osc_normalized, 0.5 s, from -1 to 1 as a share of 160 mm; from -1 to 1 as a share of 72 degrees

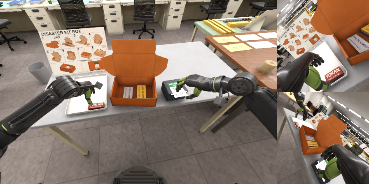R 444 -220 934, 19 19 -96, 66 70 27, 40, tips 16 19 124, 21 74 125, 4 74 125, -12 74 122, -28 77 109. L 464 247 877, 1 0 -100, -99 -16 -1, 62, tips 15 -8 124, 21 -86 126, 4 -85 126, -13 -86 122, -27 -88 109. Base. Head 0 50. Camera 86 -3 1364, 65 0 -76, 0 -100 0

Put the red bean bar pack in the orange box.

[0.042, 0.011, -0.017, 0.000, 0.005, 0.000, 0.17, 0.000, 0.000, 0.000, 0.000, 0.000, 0.000, 0.000, 0.000, 0.000, 0.000, 0.000, 0.000, 0.000, 0.000, 0.000, 0.039, 0.010, -0.024, -0.001, 0.006, 0.000, -0.31, 0.000, 0.000, 0.000, 0.000, 0.000, 0.000, 0.000, 0.000, 0.000, 0.000, 0.000, 0.000, 0.000, 0.000, 0.000, 0.000, 0.001, 0.001, 0.000, 0.000]
